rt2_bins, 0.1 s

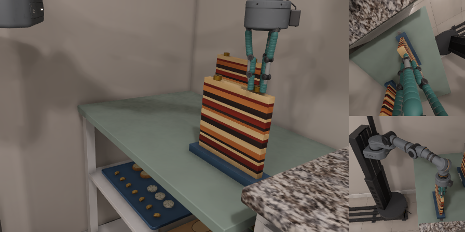R 702 -245 265, 3 -2 -100, -82 -57 -2, 23. Base. Camera 312 -924 442, 24 91 -34, 97 -23 5

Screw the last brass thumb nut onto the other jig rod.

0 128 128 128 129 128 110 221 128 128 128
